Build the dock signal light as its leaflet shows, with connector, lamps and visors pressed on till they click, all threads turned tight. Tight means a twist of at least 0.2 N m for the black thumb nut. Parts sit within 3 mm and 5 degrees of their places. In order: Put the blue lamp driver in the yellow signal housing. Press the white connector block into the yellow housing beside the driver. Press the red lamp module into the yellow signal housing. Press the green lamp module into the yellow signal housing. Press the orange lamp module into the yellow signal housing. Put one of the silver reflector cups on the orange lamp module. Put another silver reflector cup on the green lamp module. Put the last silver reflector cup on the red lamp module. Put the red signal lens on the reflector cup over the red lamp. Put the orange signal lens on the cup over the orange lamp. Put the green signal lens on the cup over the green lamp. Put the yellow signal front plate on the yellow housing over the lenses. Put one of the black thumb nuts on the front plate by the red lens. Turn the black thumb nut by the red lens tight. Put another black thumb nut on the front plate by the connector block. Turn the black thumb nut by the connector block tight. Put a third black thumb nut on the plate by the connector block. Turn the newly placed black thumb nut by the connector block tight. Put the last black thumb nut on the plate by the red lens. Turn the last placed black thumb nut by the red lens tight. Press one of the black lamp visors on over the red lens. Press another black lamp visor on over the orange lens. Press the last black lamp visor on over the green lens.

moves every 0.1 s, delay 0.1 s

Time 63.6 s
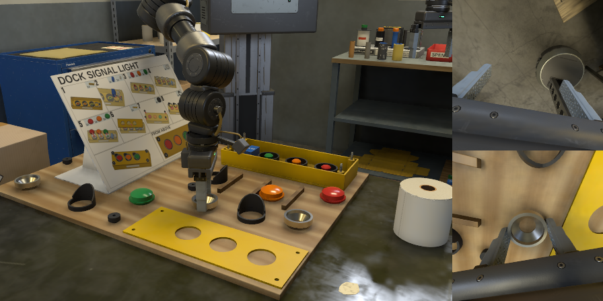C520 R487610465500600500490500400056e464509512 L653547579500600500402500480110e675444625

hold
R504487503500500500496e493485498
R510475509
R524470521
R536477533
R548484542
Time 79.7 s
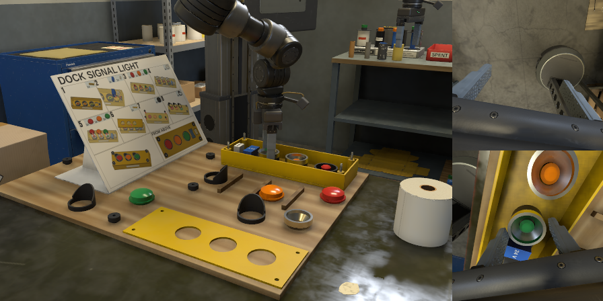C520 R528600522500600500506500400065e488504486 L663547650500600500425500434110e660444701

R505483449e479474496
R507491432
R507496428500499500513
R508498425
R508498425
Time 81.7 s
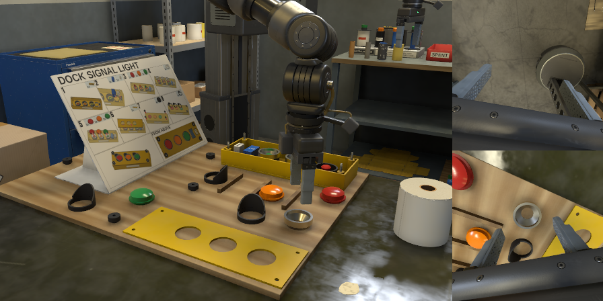C520 R536596445500600500508500400078e500497486 L663547650500600500425500434110e660444701

R499532501
R499533500
R500528500
R500520500
R500510500
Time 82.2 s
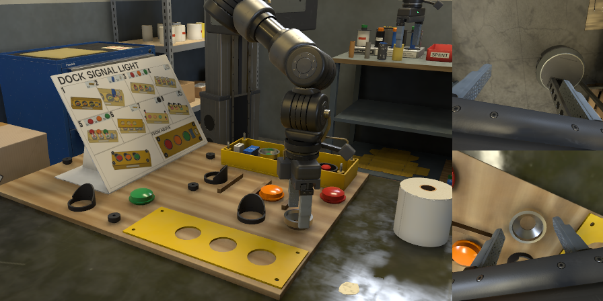C520 R536610445500600500508500400078e505508488 L663547650500600500425500434110e660444701

R499503500
hold
R499500500500500500476
R500500500
hold
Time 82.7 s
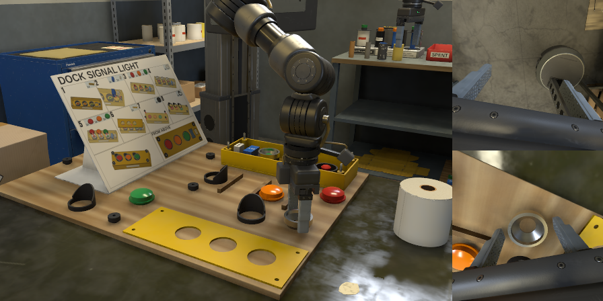C520 R535610445500600500508500400078e505508488 L663547650500600500425500434110e660444701

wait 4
R500500500500500500495
hold
hold
R502486505
R505472512
R513466528e477468490
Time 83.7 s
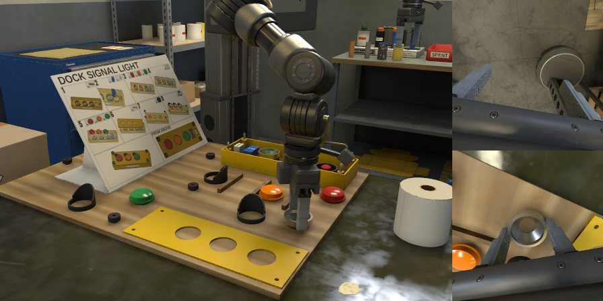C520 R536608446500600500508500400057e501504487 L663547650500600500425500434110e660444701

R520473546e482474493
R527482560e490483496
R529489565e498493499
R530494568e507499501
R531497569e515504503
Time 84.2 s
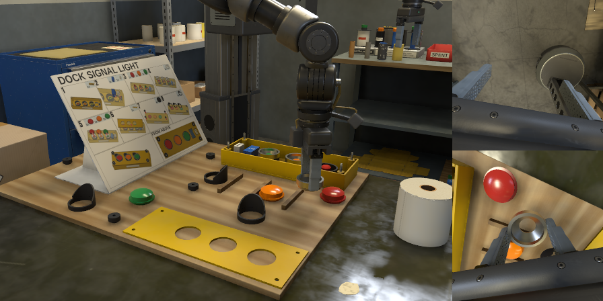C520 R547597470500600499508499400057e497497485 L663547650500600500425500434110e660444701

R531498570e525506505
R529499566e529504506
R524499554e527503506
R518499541
R510498522
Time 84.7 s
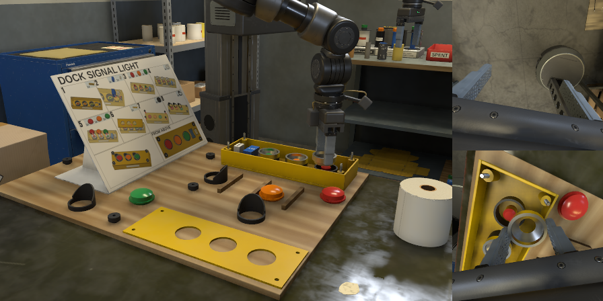C520 R561597500500600499508499400057e509499488 L663548650500600500425500434110e660444701

R503500508
hold
hold
hold
R500507500
